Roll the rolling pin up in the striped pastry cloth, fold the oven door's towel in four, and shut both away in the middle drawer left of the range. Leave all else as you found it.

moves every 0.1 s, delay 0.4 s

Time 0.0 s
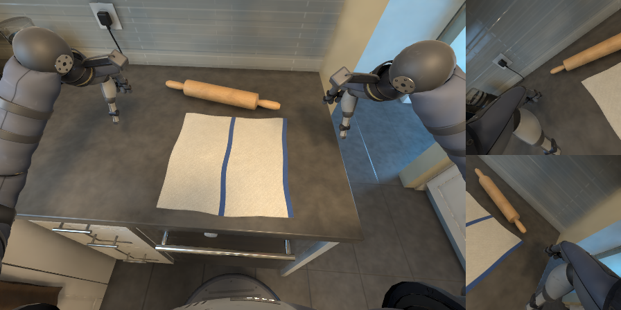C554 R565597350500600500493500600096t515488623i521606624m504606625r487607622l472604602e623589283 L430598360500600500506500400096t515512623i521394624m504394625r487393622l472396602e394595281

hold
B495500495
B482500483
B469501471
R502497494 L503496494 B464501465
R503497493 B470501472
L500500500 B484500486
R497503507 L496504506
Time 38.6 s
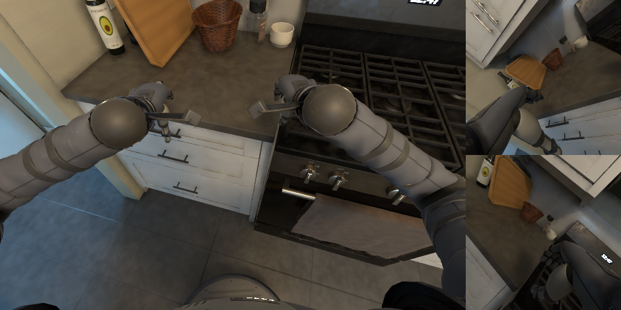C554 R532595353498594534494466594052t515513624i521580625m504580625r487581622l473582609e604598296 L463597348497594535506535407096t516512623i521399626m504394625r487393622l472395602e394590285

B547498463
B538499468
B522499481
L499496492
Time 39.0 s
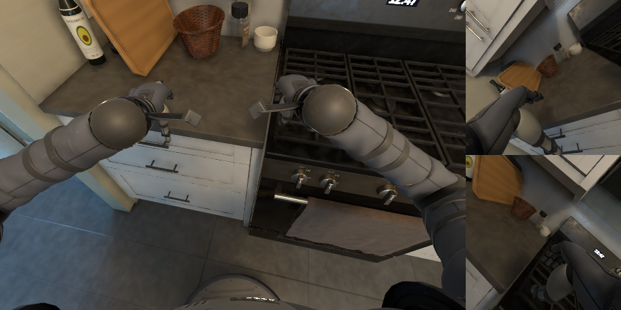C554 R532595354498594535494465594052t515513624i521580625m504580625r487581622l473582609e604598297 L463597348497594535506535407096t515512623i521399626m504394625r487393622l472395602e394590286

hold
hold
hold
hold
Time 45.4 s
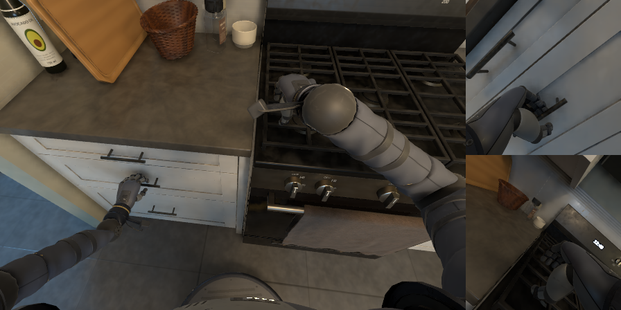C554 R532595354498594534494466594052t515513624i521580625m504580625r487581622l473582609e604598297 L416696351506577564492564424018t515471624i521440626m504439625r488439622l472436609e396615253

Lt500496500i500502499m500505500r500499499l500506500
Lt500496500m500505500l501500500
Lt499496501l501499499
Lt499496500
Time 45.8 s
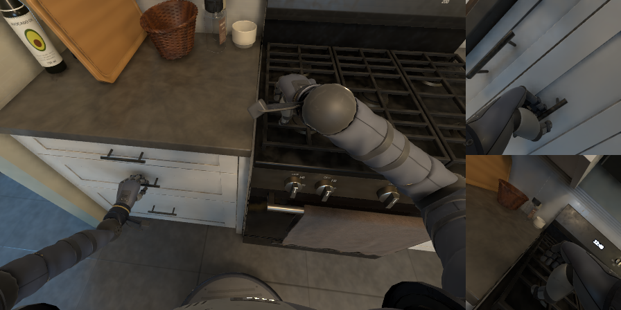C554 R532595354498594534494466594052t515513624i521580625m504580625r487581622l473582609e604598297 L416695352506577564492564424007t515467624i521446626m504445625r487444622l472443610e396615253

L500501498t500495500i500501500m500501499
L499501491t500496499i500502499m500502499
L498500482t501487495i499508497m500505498
L497501472t503477489i499516493m501510494r501504499
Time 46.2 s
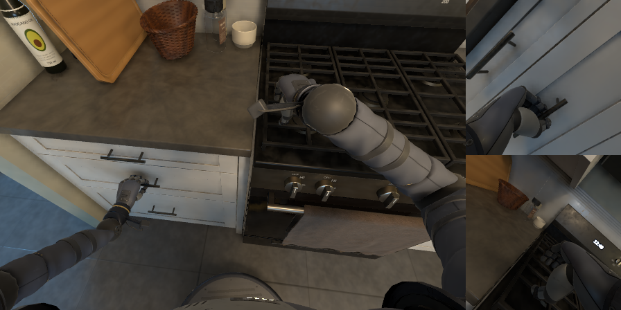C554 R532595354498594534494466594052t515513624i521580625m504580625r487581622l473582609e604598297 L416695352506577564492564424000t515462625i521445626m504448626r487442621l472442609e396615253

L496501463t504473486i498522490m502515492r501507497l501502499
L495500457i498522490r501508497
L496499456t503475487i497520491l500502500
L496499454i497518492m496510494r501504498l499501500
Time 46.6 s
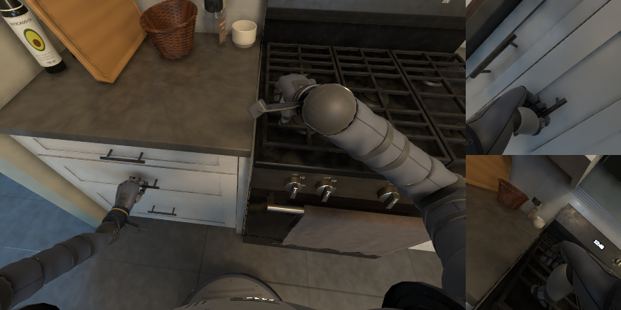C555 R532595353498594534494466594052t515513624i521580625m504580625r487581622l473582609e604598296 L415696346506577564492564424000t515457623i521443626m503446627r487440622l472441609e394614249

L495499451i499516493m496508496
L494498447r500503499l501503499
L493498445i501517492m501508495r500503499
L494498445
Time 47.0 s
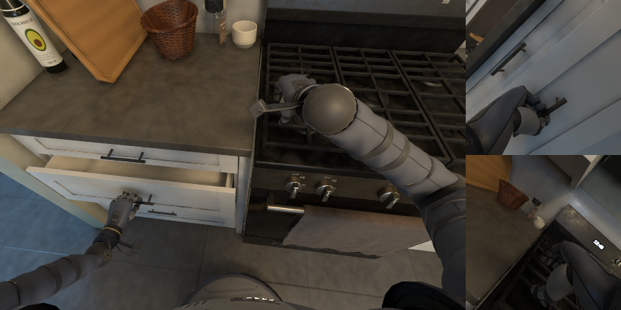C554 R532595354498594534494466594052t515513624i521580625m504580625r487581622l473582609e604598297 L414696328506577564492564423000t515457623i518447625m506450625r488444621l472441609e389610239

L495498445
L496498444t502475487i494515493m501508496l499502500
L496497444
L495497445
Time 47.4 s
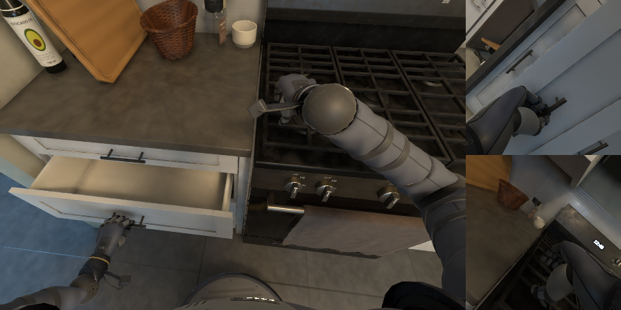C554 R532595354498594534494466594052t515513624i521580625m504580625r487581622l473582609e604598297 L411696307506577564492564423000t516456623i525448625m504452624r488444621l473441609e384605229

L494497447i503517493m502509495l501504499
L494497449
L495497452
L497497456
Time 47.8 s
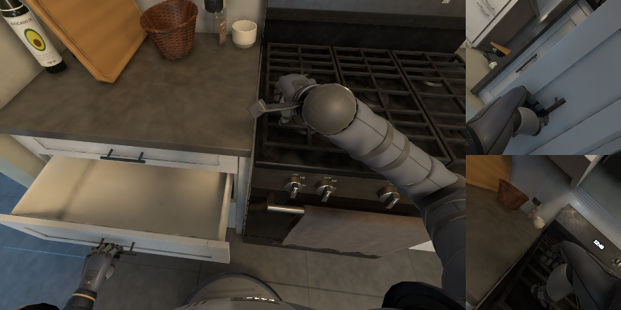C554 R532595354498594534494466594052t515513624i521580625m504580625r487581622l473582609e604598297 L409696284506577563492564423000t514456623i517447625m503452625r488444621l472441609e382601221

L497497460
L498497465
L499497471
L500497483
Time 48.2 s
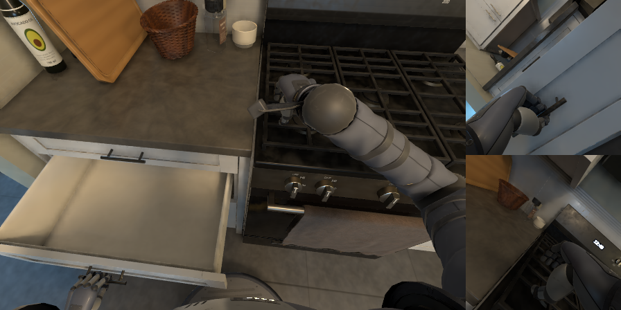C554 R532595354498594534494466594052t515513624i521580625m504580625r487581622l473582609e604598297 L407696265506577564492564423000t515457623i521448625m504452624r488445621l472441609e383599215

Lt502475488m501507496l499503499
L502497498
hold
Lt502480491i499511495m500505497r500501500
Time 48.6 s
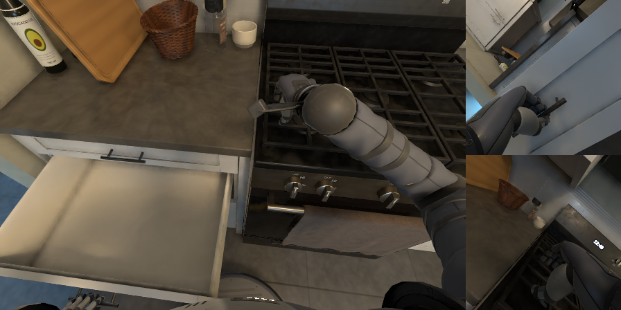C554 R532595354498594534494466594052t515513624i521580625m504580625r487581622l473582609e604598297 L406696254506577563492564423000t515457623i521448625m504453624r488445620l472442609e384599211

Lt500493498i500504499m500502499l500501500
Lt500501500i500499500m500499500r500499500l500499500
Lt500502500i500498500m500498500r500498500l500498500
Lt500503499i500497499m500497499r500496500l500497500
Lt500503499i500496499m500496499r500496500l500495500
Lt500513500i500488500m500481502r500491500l500491500
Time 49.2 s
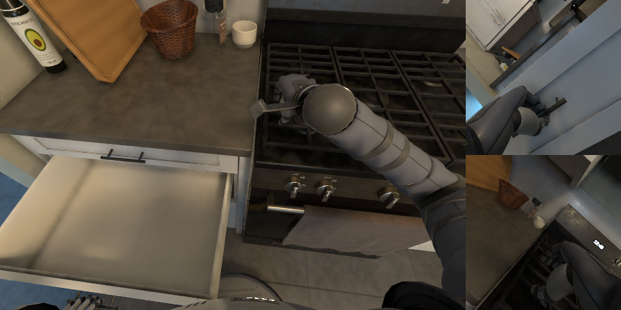C554 R532595354498594534494466594052t515513624i521580625m504580625r487581622l473582609e604598297 L406696254506577564492564423000t515458624i521447625m505452625r488445621l472441609e384599211

Lt500516501i500488501m499484500r500490500l500491500
Lt500510501m499487500r500493501
Lm499497499
L500498499t500502500i500496500m499497500r500497500l500497500
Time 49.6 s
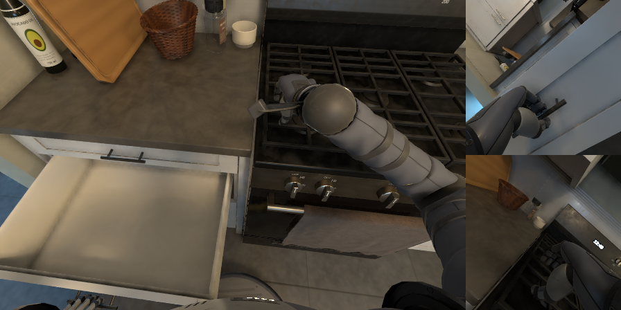C554 R532595354498594534494466594052t515513624i521580625m504580625r487581622l473582609e604598297 L406696254506577564493564424003t515463623i521443624m505446625r488440621l472437609e384599211

L499488493t500510500i500489500m500490500r500489500l501491500
L497477486t500512500i500487500m500488500r500489500l500488500
L494467486r500490500
L492460490501500499500l500495500
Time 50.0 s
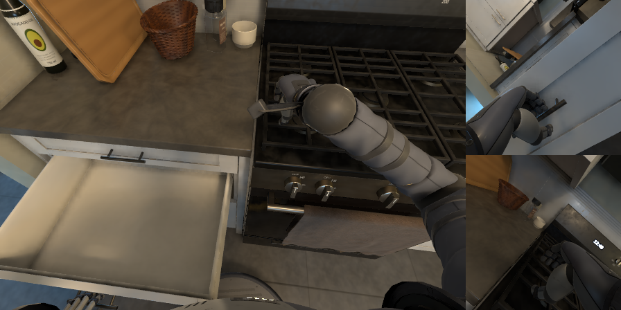C554 R532595354498594534494466594052t515513624i521580625m504580625r487581622l473582609e604598297 L406695254506577564493564424029t515475624i521432625m504431625r488431622l472429609e383599211

L491456495r500498500
L491456499
L491456506
L493457514
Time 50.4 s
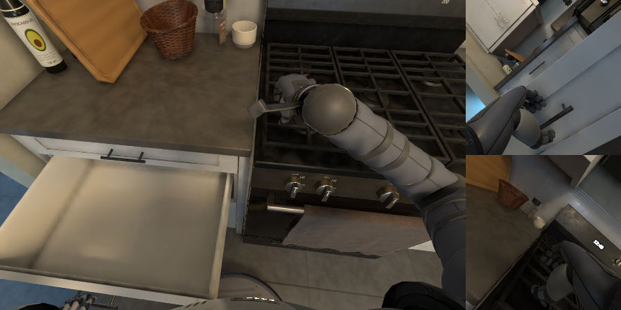C554 R532595354498594534494465594052t515513624i521580625m504580625r487581622l473582609e604598297 L404684249506577564493564424052t515486624i521419625m504419625r488419622l473417609e377587212

L495461523
L498466530
L500471537
L503475544
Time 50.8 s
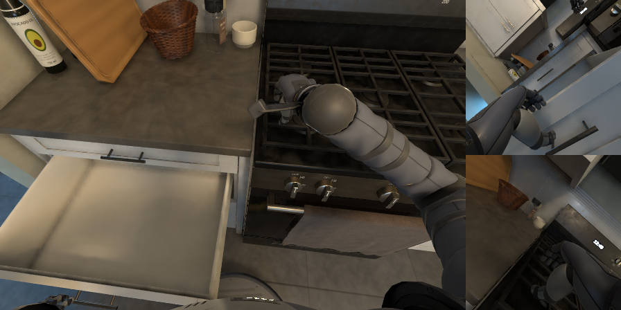C554 R532595354498594534494465594052t515513624i521580625m504580625r487581622l473582609e604598297 L401665249507577564493564424054t515487624i521419625m504419625r488418622l473416609e369571219

L505478548499500500500
L506480551498500500500
L506482552497500501500
L505484552496500501500
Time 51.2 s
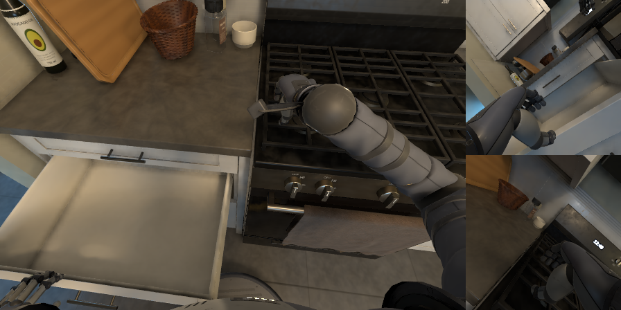C554 R532595354498594534494465594052t515513624i521580625m504580625r487581622l473582609e604598297 L400651263507577564493564424054t515487624i521419625m504419625r488418622l473416609e366557229

L505485553494500501500
L506486554493500501500
L508486553492500501500
Rt500499500i500501500m500501500r500501500l500501500 L510486550491499501500
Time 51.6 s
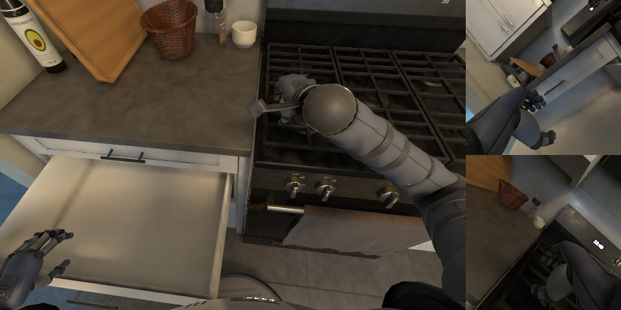C554 R532595354498594534494466594052t515513624i521580625m504580625r487581622l473582609e604598297 L402643286506579561493561421054t515487624i521419625m504419625r488418622l473416609e366547236

L514484546492499501500
Rl500501500 L519481541493499501500
L523480534495498500500
L526480527496498500500
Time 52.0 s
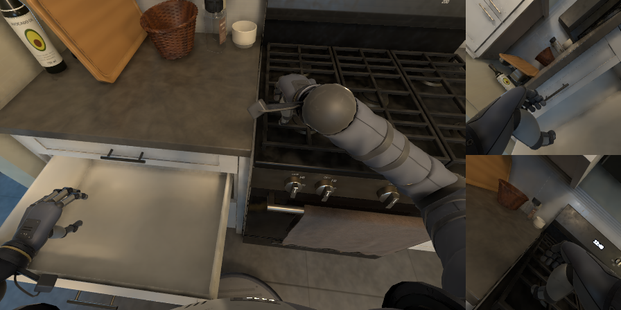C554 R532595354498594534494466594052t515513624i521580625m504580625r487581622l473583609e604598297 L404637308505586551492552415054t515487624i521419625m504419625r488418622l473416609e366541237

L526479522497497500500
L527478517498497500500e503561485
L530478516498497500500e508568495
L536477519498497500500
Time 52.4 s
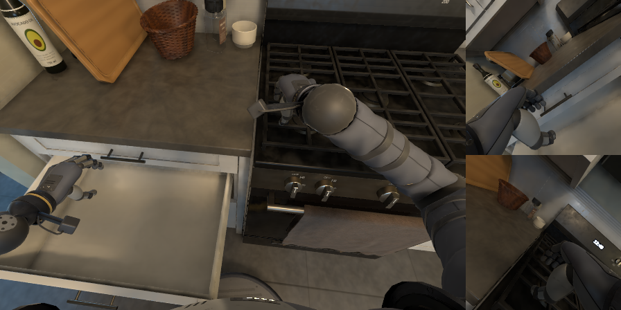C554 R532595354498594534494466594053t515512624i521581625m504581625r487581622l473584609e604598297 L413629325504590543494543410054t515487624i521419625m504419625r488418622l473416609e366549236

L540476523498498501500
R500501501 L543473523498498501500
L544470521498497500500
L544467516498497500500
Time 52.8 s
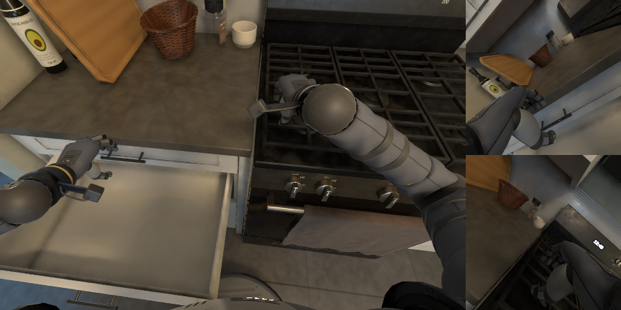C554 R532595354498594535494465594053t515512624i521581625m504581625r487581622l473584609e604598297 L425620334502592540498540408054t515487624i521419625m504419625r488418622l473416609e369578235

L543467511498496500500
L542468512498496500500
L540470515498497500500
L527480511499498500500
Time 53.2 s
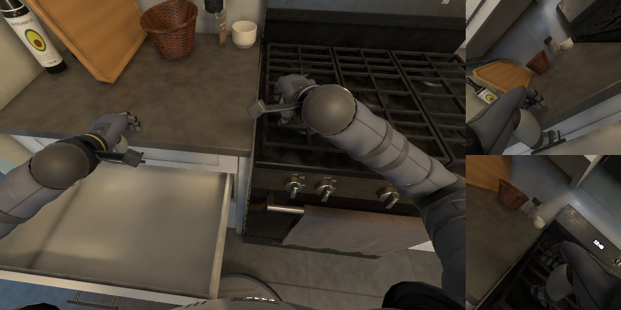C554 R532595354498594534494466594053t515512624i521581625m504581625r487581622l473584609e604598297 L444608342500593537502537407054t515487624i521419625m504419625r488418622l473416609e384600259

L510493504
hold
hold
hold
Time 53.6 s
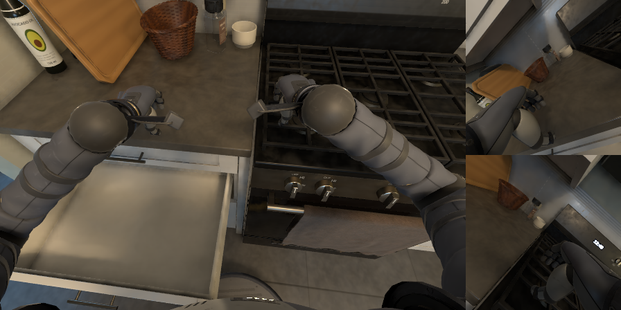C554 R532595354498594534494466594053t515512624i521581625m504581625r487581622l473584609e603598297 L461594348499594534506534406054t515487624i521419625m504419625r488418622l473416609e402602283

hold
R501501501 L501500501
L500500501
R500500500
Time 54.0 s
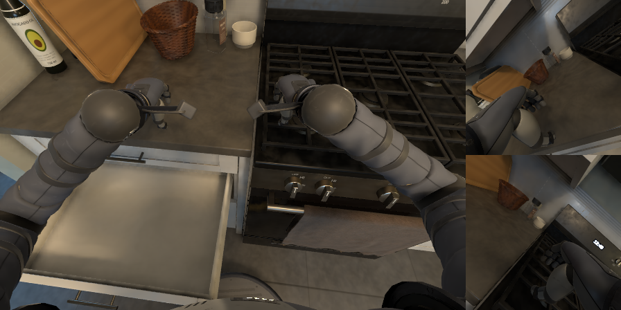C554 R532595354498594534494465594053t515512624i521581625m504581625r487581622l473584609e604598297 L462594349499594534506534406054t515487624i521419625m504419625r488418622l473416609e403602283

hold
R501500500
hold
B499500502
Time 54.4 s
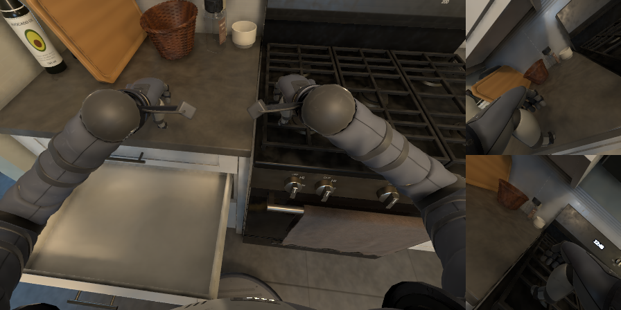C554 R532595354498594534494466594053t515512624i521581625m504581625r487581622l473584609e604598297 L462594349499594534506534406054t515487624i521419625m504419625r488418622l473416609e402602283

B495500509
B488500519
B481500529
R498498497 L498499497 B475499536
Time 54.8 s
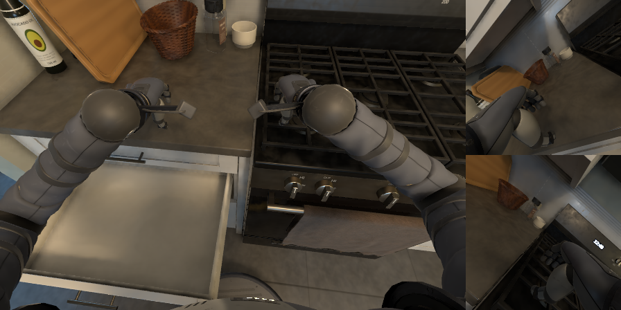C554 R532595354498594534494466594053t515512624i521581625m504581625r487581622l473584609e604598297 L462594349499594534506534406054t515487624i521419625m504419625r488418622l473416609e402602283

B469499544
R499500499 B464499551
L500499498 B460499559
Le498497501 B457498567
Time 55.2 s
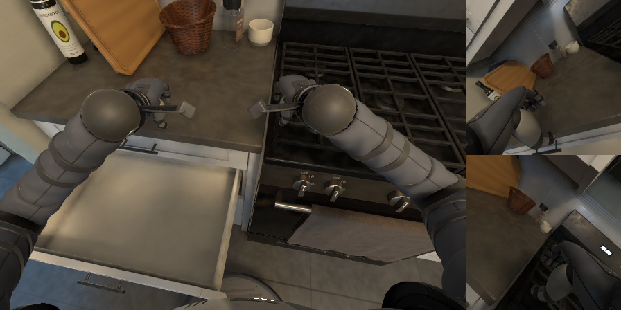C554 R532595354498594534494466594053t515512624i521581625m504581625r487581622l473584609e604598296 L462594349499594534506534406054t515487624i521419625m504419625r488418622l473416609e402602283

B455498573
R499499499 B453497575
R500499500 B453497577
B453497577
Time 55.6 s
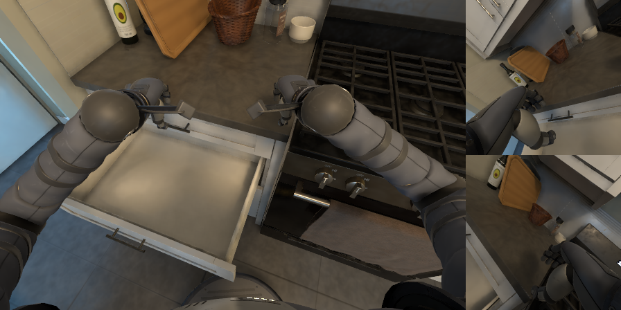C554 R532596354498594534494466594053t515512624i521581625m504581625r487581622l473584609e603598297 L462594349499594534506534406054t515487624i521419625m504419625r488418622l473416609e402602283

L501500500500499501500 B455497574
B457498571
L501500500500500500500 B460498565
B464498560
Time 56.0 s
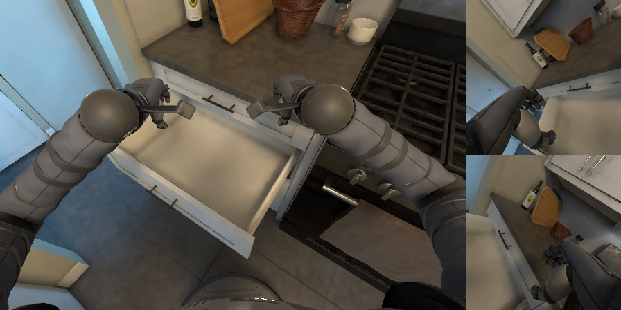C554 R532595354498594534494466594053t515512624i521581625m504581625r487581622l473584609e603598297 L462594349499594534506534406054t515487624i521419625m504419625r488418622l473416609e402602283

R501500500 B469498552
B474499542
R502501501 L501501502 B480499531
L502500502 B487500522
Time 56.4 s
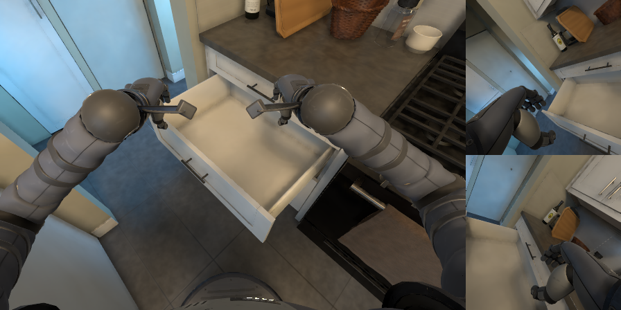C554 R532595354498594534494465594053t515512624i521581625m504581625r487581622l473584609e603598298 L462594349498594534507534406054t515487624i521419625m504419625r488418622l473416609e402602283

L502500502 B494500512
R501501502 L502501502 B496500501
B493500488
B486500473
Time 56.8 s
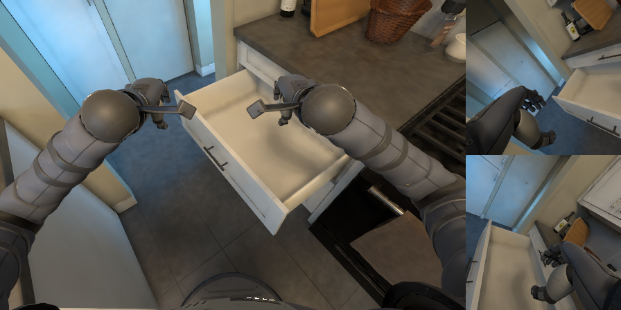C554 R532595354498594535494465594053t515512624i521581625m504581625r487581622l473584609e604598298 L462594349498594534507535406054t515487624i521419625m504419625r488418622l473416609e402602284

R502498497 B479501457
R503498496 L502497497 B473501444
B468502434
R501500499 L501500500500501500500 B464502427
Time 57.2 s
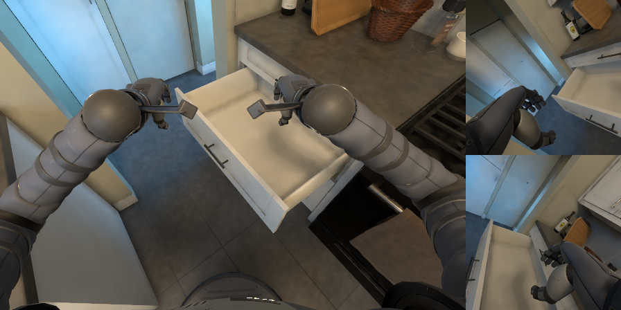C555 R533596354498594534494466594054t515512624i521581625m504581625r487581622l473584609e604598296 L462595349498594534507534406054t515487624i521419625m504419625r488418622l473416609e402602282

B462503422
B462503421
B463503424
L500500500 B465503431
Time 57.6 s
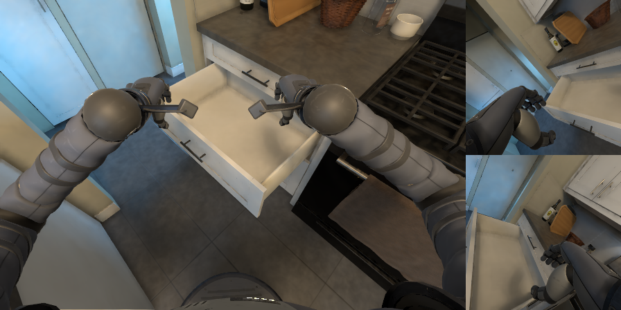C554 R533595354498594534494466594054t515512624i521581625m504581625r487581622l473584609e604598296 L462594349498594534506534406054t515487624i521419625m504419625r488418622l473416609e402602283

B469502439
B475502450
B481502462
R498501502 L498501501 B488501476
